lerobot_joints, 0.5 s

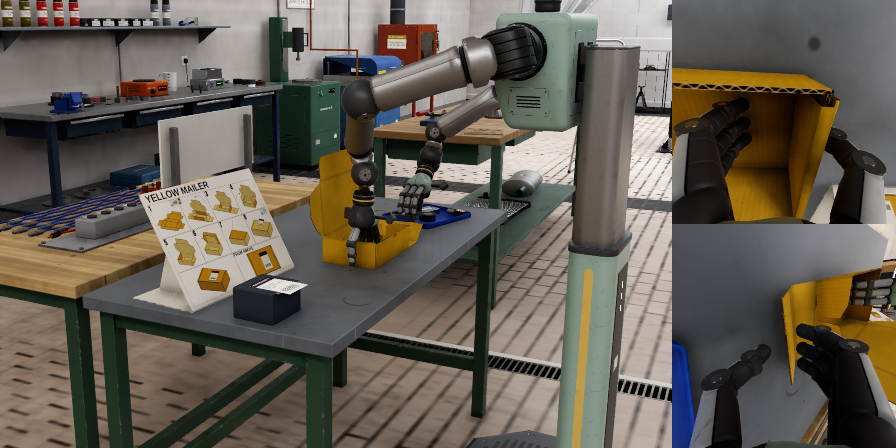R joints 59 50 -93 62 -47 39 15, 530 -276 64, -1 71 -71, 0 71 71, 29, tips 0 -24 145, 23 22 147, 0 22 147, -23 22 147. L joints 73 19 -112 80 -61 -14 63, 506 109 28, 3 4 -100, -3 100 4, 78, tips 0 49 145, 23 -47 147, 0 -47 147, -23 -47 147. Torso joints 876. Base. Camera -503 2035 661, 48 -85 -24, -87 -49 0
{"right_j1.pos": 59.0, "right_j2.pos": 49.6, "right_j3.pos": -93.0, "right_j4.pos": 62.4, "right_j5.pos": -46.9, "right_j6.pos": 38.5, "right_j7.pos": 14.7, "right_grip.pos": 23, "right_thumb_x.pos": 0.0, "right_thumb_y.pos": -24.3, "right_thumb_z.pos": 144.8, "right_index_x.pos": 23.0, "right_index_y.pos": 22.4, "right_index_z.pos": 146.5, "right_middle_x.pos": 0.0, "right_middle_y.pos": 22.2, "right_middle_z.pos": 146.7, "right_ring_x.pos": -23.0, "right_ring_y.pos": 22.4, "right_ring_z.pos": 147.1, "left_j1.pos": 72.8, "left_j2.pos": 18.9, "left_j3.pos": -111.7, "left_j4.pos": 80.2, "left_j5.pos": -61.3, "left_j6.pos": -14.3, "left_j7.pos": 63.2, "left_grip.pos": 62, "left_thumb_x.pos": 0.0, "left_thumb_y.pos": 48.8, "left_thumb_z.pos": 144.9, "left_index_x.pos": 23.0, "left_index_y.pos": -47.1, "left_index_z.pos": 146.5, "left_middle_x.pos": 0.0, "left_middle_y.pos": -47.3, "left_middle_z.pos": 146.7, "left_ring_x.pos": -23.0, "left_ring_y.pos": -47.0, "left_ring_z.pos": 146.7, "t1.pos": 876.5, "forward.pos": 0.0, "left.pos": 0.0, "turn_left.pos": 0.0}

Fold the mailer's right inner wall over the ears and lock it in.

{"right_j1.pos": 58.7, "right_j2.pos": 41.8, "right_j3.pos": -94.2, "right_j4.pos": 56.0, "right_j5.pos": -46.2, "right_j6.pos": 37.7, "right_j7.pos": 14.8, "right_grip.pos": 23, "right_thumb_x.pos": 0.0, "right_thumb_y.pos": -24.6, "right_thumb_z.pos": 144.6, "right_index_x.pos": 23.0, "right_index_y.pos": 22.2, "right_index_z.pos": 146.7, "right_middle_x.pos": 0.0, "right_middle_y.pos": 21.6, "right_middle_z.pos": 146.9, "right_ring_x.pos": -23.0, "right_ring_y.pos": 22.5, "right_ring_z.pos": 146.7, "left_j1.pos": 71.3, "left_j2.pos": 17.7, "left_j3.pos": -111.9, "left_j4.pos": 76.5, "left_j5.pos": -60.2, "left_j6.pos": -13.8, "left_j7.pos": 62.5, "left_grip.pos": 63, "left_thumb_x.pos": 0.0, "left_thumb_y.pos": 49.3, "left_thumb_z.pos": 144.9, "left_index_x.pos": 23.0, "left_index_y.pos": -47.4, "left_index_z.pos": 146.5, "left_middle_x.pos": 0.0, "left_middle_y.pos": -47.9, "left_middle_z.pos": 146.5, "left_ring_x.pos": -23.0, "left_ring_y.pos": -47.4, "left_ring_z.pos": 146.7, "t1.pos": 876.1, "forward.pos": -0.1, "left.pos": 0.1, "turn_left.pos": 0.0}
